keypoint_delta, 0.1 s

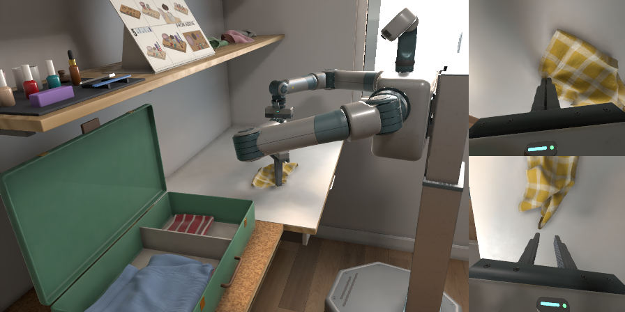R 186 620 1703, 0 100 0, -93 0 38, 37. L 148 725 1435, 0 100 0, -30 0 95, 2. Base. Camera 738, -2 38 93, 100 7 0

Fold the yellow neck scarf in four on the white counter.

R500500500 L498495500500501496499501505 B500500500
